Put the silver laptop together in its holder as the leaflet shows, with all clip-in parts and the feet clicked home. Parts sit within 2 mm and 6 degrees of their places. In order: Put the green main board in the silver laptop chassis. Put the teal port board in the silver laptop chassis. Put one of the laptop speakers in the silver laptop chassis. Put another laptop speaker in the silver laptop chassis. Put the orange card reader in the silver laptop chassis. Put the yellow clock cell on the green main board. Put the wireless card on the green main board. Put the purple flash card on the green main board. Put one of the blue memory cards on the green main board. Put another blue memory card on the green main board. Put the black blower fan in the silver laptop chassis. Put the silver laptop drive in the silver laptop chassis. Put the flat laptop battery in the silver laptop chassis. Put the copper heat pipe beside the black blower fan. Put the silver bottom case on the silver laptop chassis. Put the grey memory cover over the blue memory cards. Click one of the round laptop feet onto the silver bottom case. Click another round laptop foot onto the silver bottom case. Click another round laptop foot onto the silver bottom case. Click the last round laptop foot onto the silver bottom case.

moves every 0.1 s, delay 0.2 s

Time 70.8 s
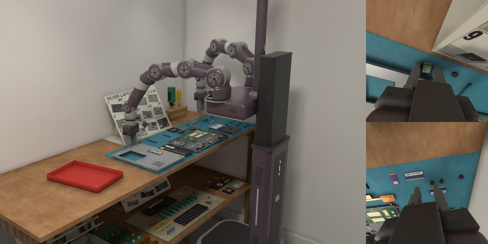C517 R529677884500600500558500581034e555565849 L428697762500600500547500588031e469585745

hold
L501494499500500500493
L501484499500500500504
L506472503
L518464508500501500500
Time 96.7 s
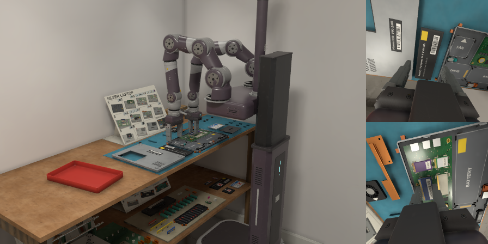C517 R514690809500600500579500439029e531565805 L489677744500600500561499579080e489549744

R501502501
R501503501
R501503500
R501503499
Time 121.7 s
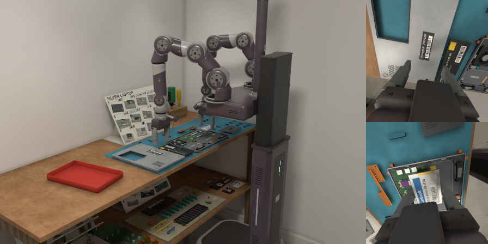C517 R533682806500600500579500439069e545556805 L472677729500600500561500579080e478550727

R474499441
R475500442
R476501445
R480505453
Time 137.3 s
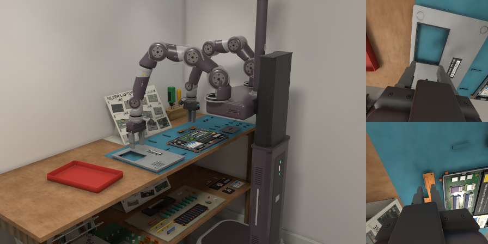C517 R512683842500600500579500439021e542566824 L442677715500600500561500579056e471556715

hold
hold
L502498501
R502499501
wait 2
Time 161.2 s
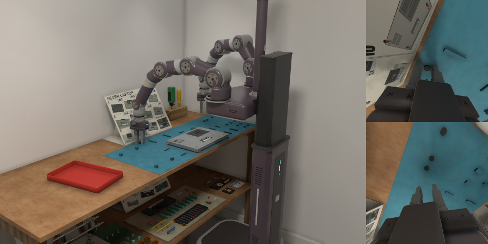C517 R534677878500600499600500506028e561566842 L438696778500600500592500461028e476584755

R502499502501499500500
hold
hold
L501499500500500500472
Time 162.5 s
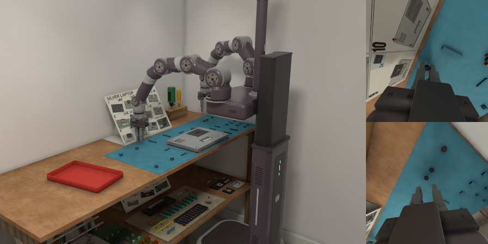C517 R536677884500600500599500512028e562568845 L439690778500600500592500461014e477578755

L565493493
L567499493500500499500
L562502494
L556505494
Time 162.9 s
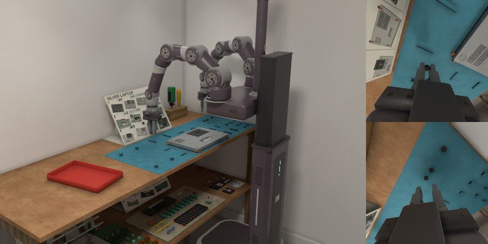C517 R536677884500600500599500512028e562568845 L460681776499600500592501461014e486561757

L539509495
L521513497
L508514498
L502511499
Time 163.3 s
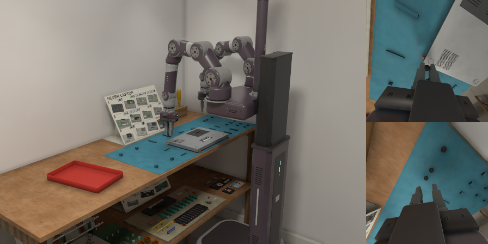C517 R536677884500600500599500512028e562568845 L482683775499600500592501461014e495558762

L500507499
hold
hold
L501499499
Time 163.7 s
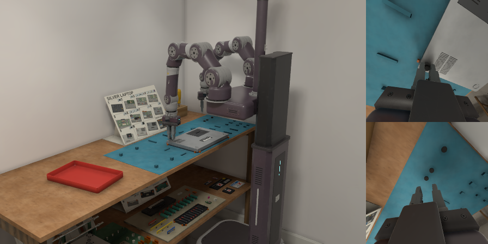C517 R536677884500600500599500512028e562568845 L483688774500600500592500461014e494562763

hold
L501500499
L500502499
L500503499
L500503499
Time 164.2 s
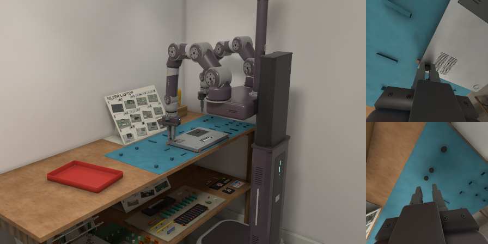C517 R536677884500600500599500512028e562568845 L483688774500600500592500461014e494562763

L500503499
L500503499
L500503499
L500505499
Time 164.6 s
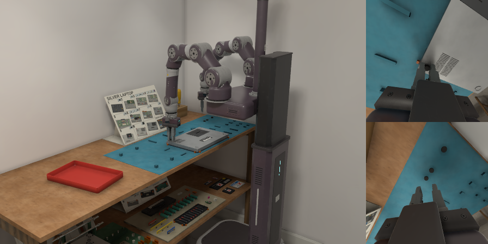C517 R536677884500600500599500512028e562568845 L483690774500600500592500461014e494564764

L500506499
L500508499
L501508499
hold
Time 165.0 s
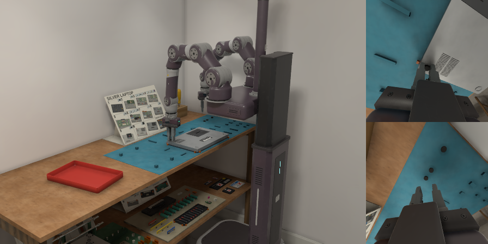C517 R536677884500600500599500512028e562569845 L483690774500600500592500461014e493564764

hold
L501504499
L501501499500500500510
L501500499500500500506
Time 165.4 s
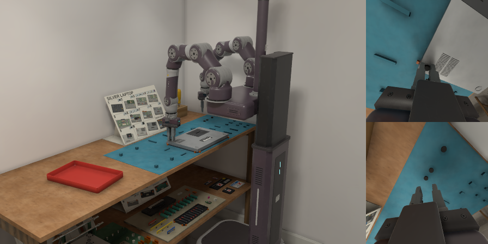C517 R536677884500600500599500512028e562569845 L483690774500600500592500461014e493564764

L502499498
L501495499
L501491499
L500492499
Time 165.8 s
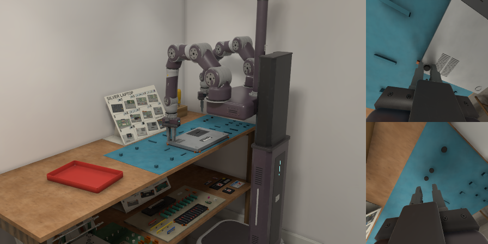C517 R536677884500600500599500512028e562569845 L483690774500600499592500461020e494564764

hold
hold
hold
L500499499501500500480
hold
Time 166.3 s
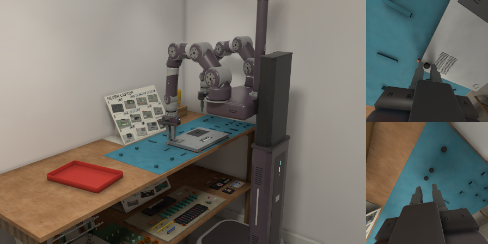C517 R536677884500600500599500512028e562568845 L483688774500600500592500461020e494562763

hold
hold
L501501499
L501504499
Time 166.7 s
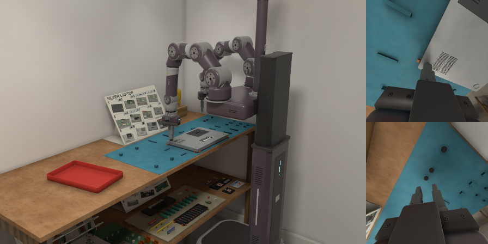C517 R536677884500600500599500512028e562568845 L483688774500600500592500461000e494562763

L501506499
L500506499
L500506499
L500509499
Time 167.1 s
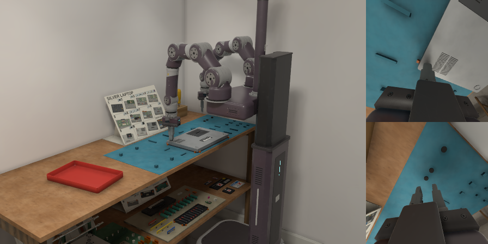C517 R536677884500600500599500512028e562568845 L483689774500600500592500461000e494563763

L500510499
hold
hold
hold
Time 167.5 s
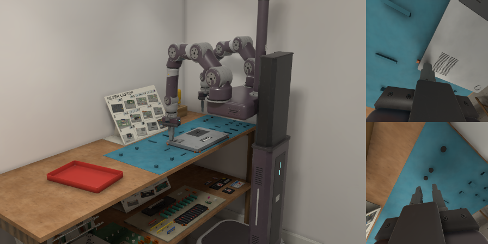C517 R536677884500600500599500512028e562569845 L483689774500600500592500461000e493563763

R499507500 L500505499
R498515500 L500499499
R499522500 L500492499
R500525500 L500485499
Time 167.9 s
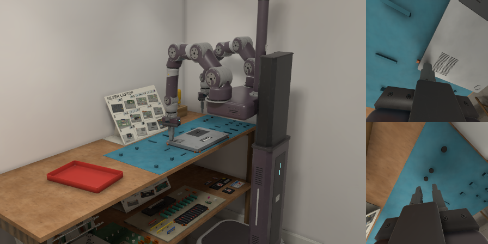C517 R536679884500600500599500512028e562570845 L483689774500600500592500461000e493563763

R501525499 L502476498
R501523499 L502472498
R500517499 L501477499
R500512499 L500486499
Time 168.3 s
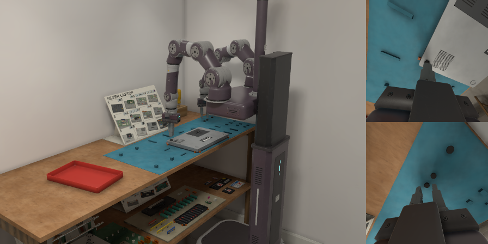C517 R535690885500600500599500512028e561578847 L483682774500600500592500461000e495558762

R500506499 L499494499
R500502499
L500499499
L501499499
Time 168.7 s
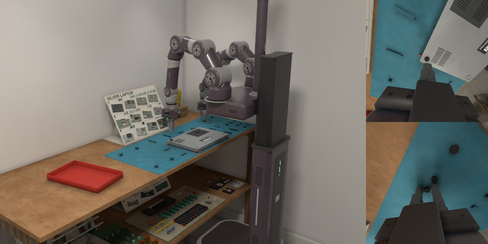C517 R535694885500600500599500512028e560583848 L483677774500600500592500461000e497552760

R501499499
hold
R500499499500500500472
R500499499
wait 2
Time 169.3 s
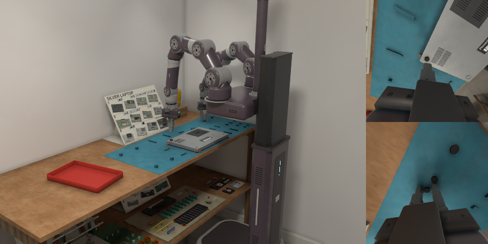C517 R535695885500600500599500512016e560584848 L483677774500600500592500461000e497552760

R501494499
R501485499
R499475492
R496468479
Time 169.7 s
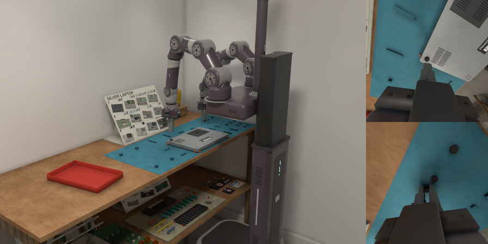C517 R535693885500600500599500512014e560583848 L483677774500600500592500461000e497552760

R493470463
R490481449e492475470
R489493441
R489498437
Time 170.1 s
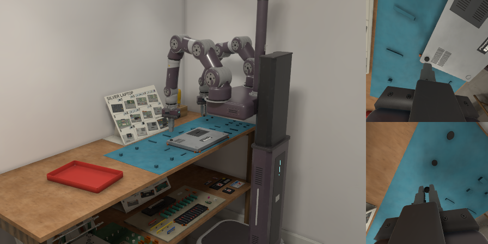C517 R533682875500600501599500512014e560570843 L483677774500600500592500461000e497552760

R489499438
R489500438
R490501442
R491502448
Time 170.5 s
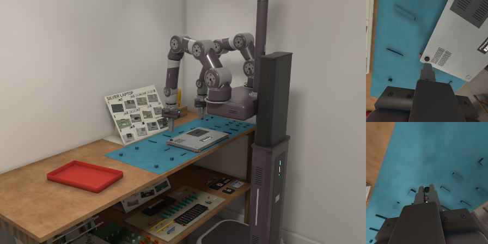C517 R529681850500600501599500512014e555564829 L483677774500600500592500461000e497552760

R494505462
R497510480
R499512492
R500510498500500500500
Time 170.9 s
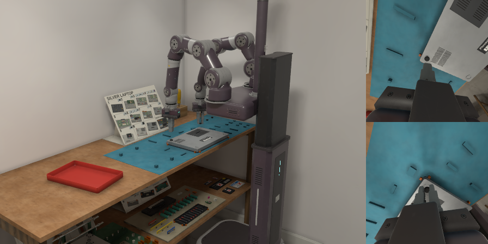C517 R525683832500600500599500512014e551562818 L483677774500600500592500461000e497552760

R501505499
hold
hold
hold
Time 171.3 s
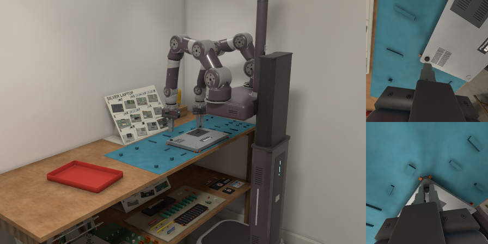C517 R525687831500600500599500512014e549565817 L483677774500600500592500461000e497552760

R500500500
hold
hold
R500501499
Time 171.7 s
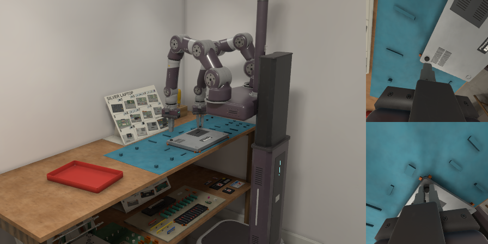C517 R525687831500600500599500512014e549565817 L483677774500600500592500461000e497552760

R500502499
R500503500
R501503500
R501503499
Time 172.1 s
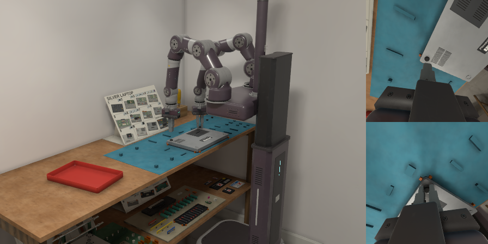C517 R525688831500600500599500512014e548566817 L483677774500600500592500461000e497552760

R500503500
R501504500
R501506500
R501508500
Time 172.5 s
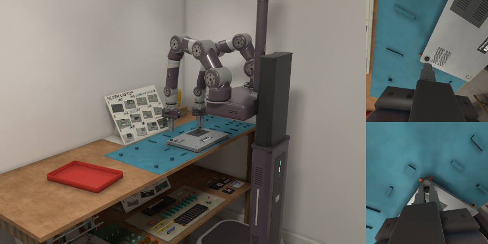C517 R525689831500600500599500512014e548567818 L483677774500600500592500461000e497552760

R501510500
hold
hold
R501505500
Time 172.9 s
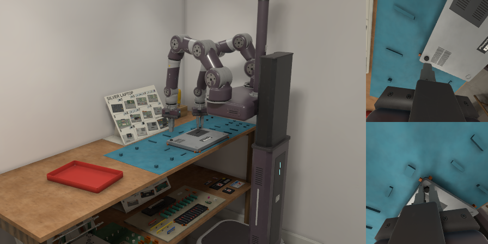C517 R525689831500600500599500512014e548568818 L483677774500600501592500461000e497552760

R501501500500500500510
R501500500500500500506
R501497500
R502487499
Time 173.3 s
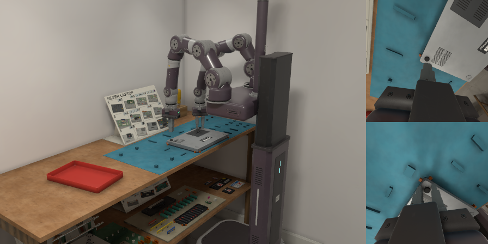C517 R525689831500600500599500512024e548568818 L483677774500600500592500461000e497552760

R502479502
R506480522
R511486543500500500508
R514493557
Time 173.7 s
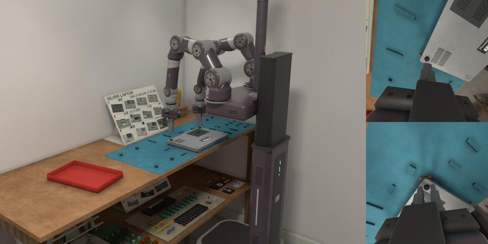C517 R525684832500600500599500512020e549564817 L483677774500600500592500461000e497552760

R516497561
R517499562 Le498499505
R517500561
R516500562
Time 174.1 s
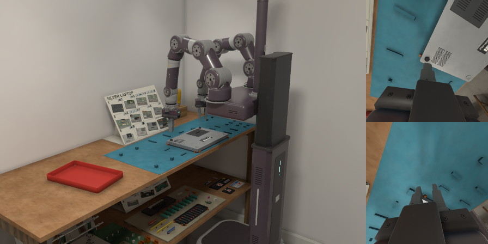C517 R531681856499600500599501512028e555563829 L483677774500600500592500461000e497552760

R516500561
R515501556
R513504548
R508508530
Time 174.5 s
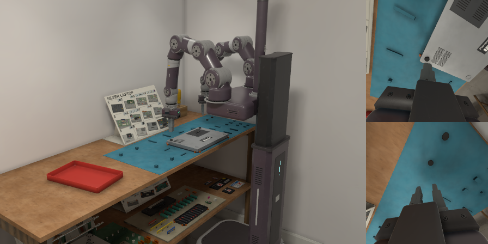C517 R537681881500600500599500512028e562569843 L483677774500600500592500461000e497552760

R504510514
R501507503
hold
R500500499500500500500
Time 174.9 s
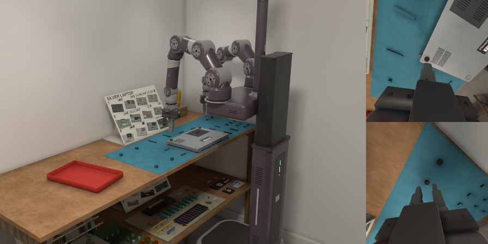C517 R540685892500600500599500512028e564577850 L483677774500600500592500461000e497552760

hold
hold
R500504499
R500511499
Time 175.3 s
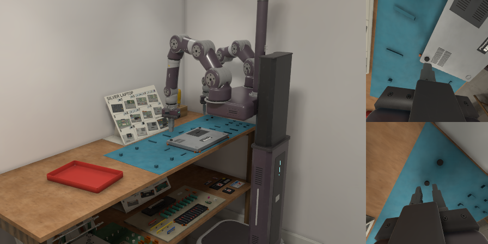C517 R540686892500600500599500512028e564578850 L483677774500600500592500461000e497552760

R501516499
R501516499
R501514499
R500510499
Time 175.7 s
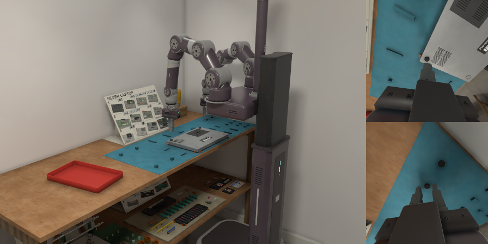C517 R540691892500600499599500512028e564582851 L483677774500600500592500461000e497552760

hold
R500500499
hold
hold
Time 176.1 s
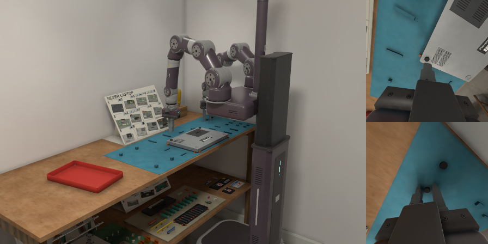C517 R540695892500600500599500512028e564586851 L483677774500600500592500461000e497552760

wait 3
R500498498
hold
hold
R501499499
R501499499500500500472
hold
